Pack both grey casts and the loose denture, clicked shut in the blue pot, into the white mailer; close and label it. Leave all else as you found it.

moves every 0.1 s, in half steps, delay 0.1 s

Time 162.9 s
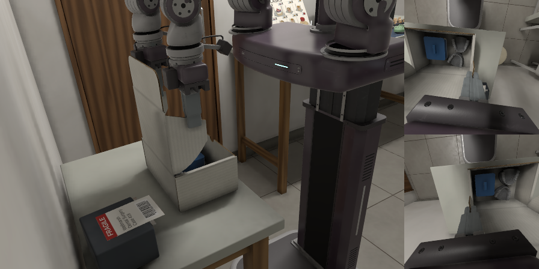C528 R464574449499600500551501414002e499464479 L488575403500600500541500409002e530462412

R519506502487514509500 L512508517498486517500
R523510509484504515500 L519512516497496521500
R523514511483500516500 L522516515495500524500
R523516511481498517505 L522518515496502527505
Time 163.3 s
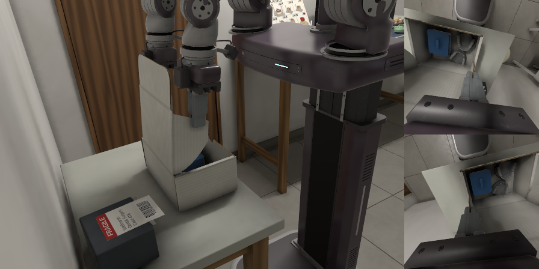C528 R468577450489599491543497410002e503463481 L491577406486599496549504413002e533460414

R523518511481498517500 L522520515497502525500
R524520509479498516505 L522522515497502525505
R524522509482500520505e507508499 L520524518494498526505
R524522509484504524505e502512483 L519526520491498524505e481524513
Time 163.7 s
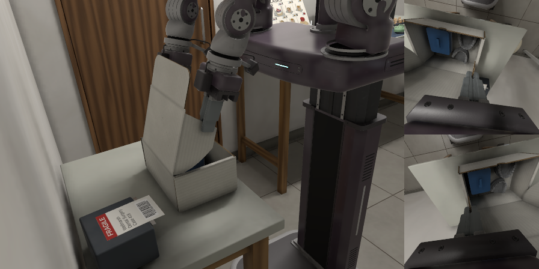C528 R472581452474594477547491412004e507463484 L495581408466594493545510411004e536460415

R521522508487502523500e500520476 L518526513488498521500
R515518505490502522500 L515524510489498519500
R511514505492502516500 L512520508490498515500
R507508503495500511500 L509512504494498508500
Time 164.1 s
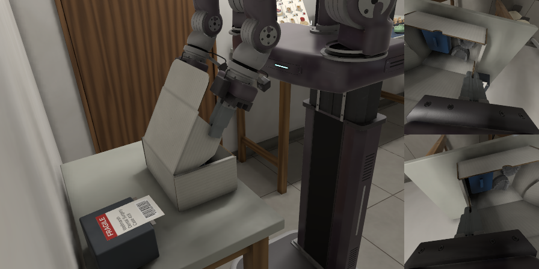C528 R475586454457586471546493411003e508468479 L498586410451585483545509411003e532466420

L505508503496500503500
hold
R503498499498500499500
hold
hold
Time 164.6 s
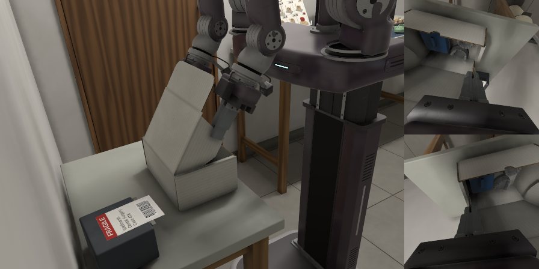C528 R476587454454583470546494411003e508470477 L499587410448583480546507411003e530469422

L502498501500500500500
hold
hold
hold
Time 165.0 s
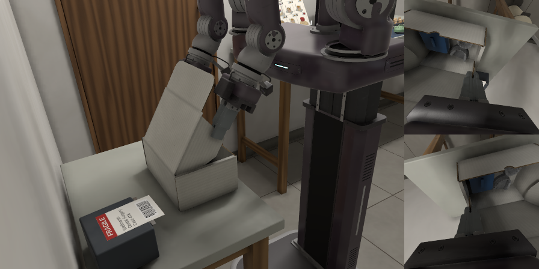C528 R476587454454584470546494411003e508470477 L499587410449584480546506411003e530469422

L500500500501500503513
hold
hold
hold
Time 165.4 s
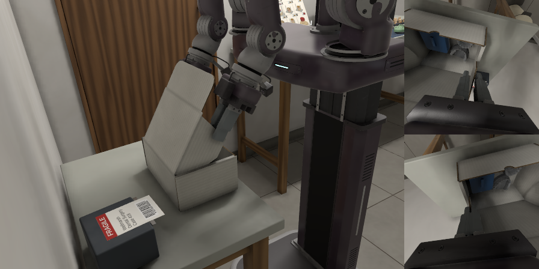C528 R476587454454584470546494411003e508470477 L499587410448583480546507411016e530470422

hold
L508486506501500498500
L517472510503500499503
L523466509514500498500
L521468503529496496500
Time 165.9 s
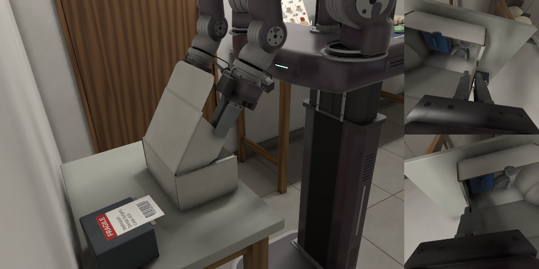C528 R476587454454584470546494411003e508470477 L500584411449584481546508412019e533467422

L516474494538494494500
L511482490540494495500
R502498501 L509486486541494493500
L508488488541494493500
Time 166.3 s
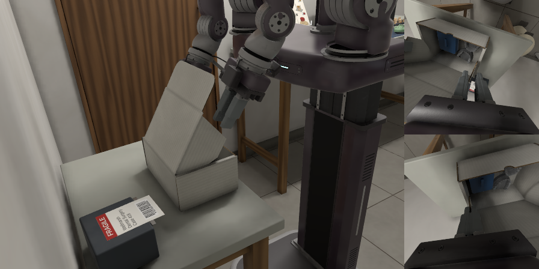C528 R476587454454584470546494411003e508470477 L503579410452588500549527417019e542460413

L505488489543492494500e497496437
L506488492543492494500e503504442
L506486492543494494500
L507484495543494494500e502514445
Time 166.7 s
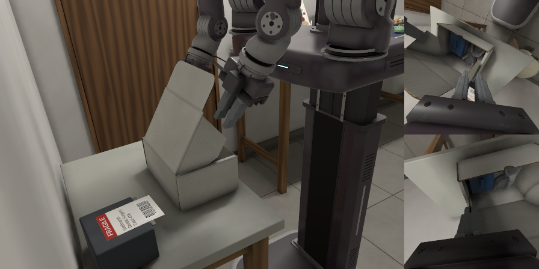C528 R476587454454584470546494411003e508470477 L504576408456587525556547432019e541458401

L505484494543494494500
L504484495541494493500
L503484499541494493500
L502484501543494494503
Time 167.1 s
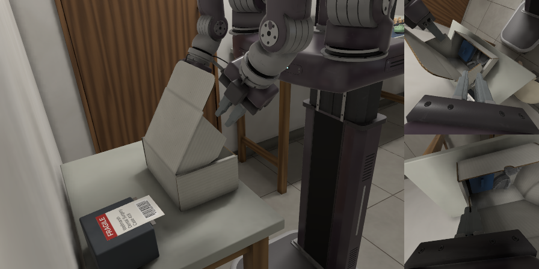C528 R476587454454584470546494411003e508470477 L505573406459578548561562452019e541461389

L502482501543494494500
L500480500542492496500
L497480501542492496500
L496480503542494496504
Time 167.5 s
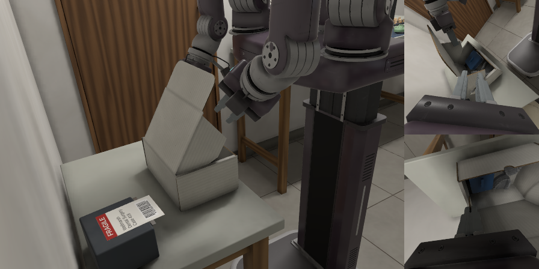C528 R476587454454584470546494411003e508470477 L505569405460562568567570475022e540467379

L496480505542494496500
L496480505543492494500
L494480504543492494500
L494478504540494495504
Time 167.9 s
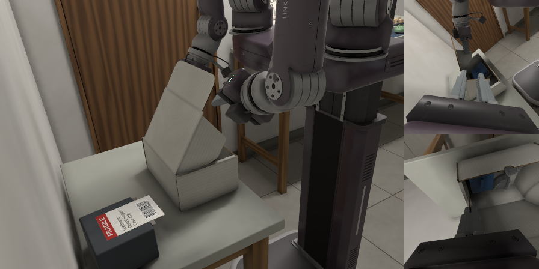C528 R476587454454584470546494411003e508470477 L504565405459540582571570501026e539475371

L494478504540494495500
L493478505542492496500
L491480509542492496500
L486480515540492495500
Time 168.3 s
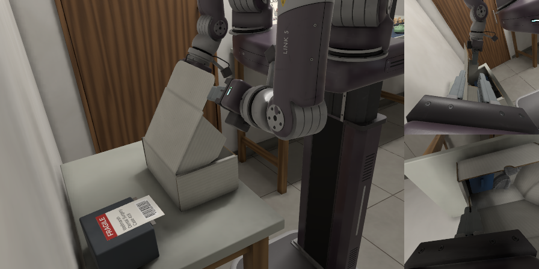C528 R476587454454584470546494411003e508470477 L502561405457517589574562525030e537484366

L480484528529494496500
L477492540512498499496
L479496543
L485498537500500500496
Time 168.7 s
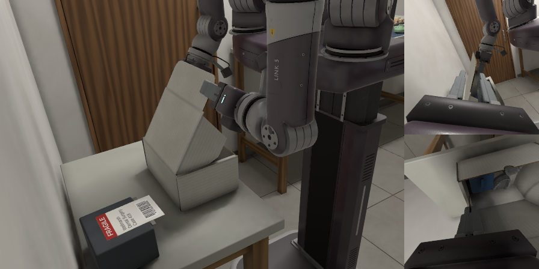C528 R476587454454584470546494411003e508470477 L498558410454500589575553539025e532490366

L491498523
L496500509500500500496
hold
L501498503500500500496
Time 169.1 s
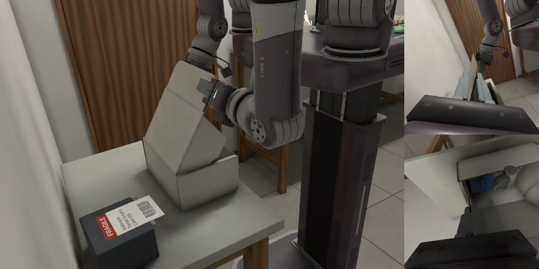C528 R476587454454584470546494411003e508470477 L496558415454500589575553539017e528490369

hold
L501498503500500500496
hold
L502498501500500500497
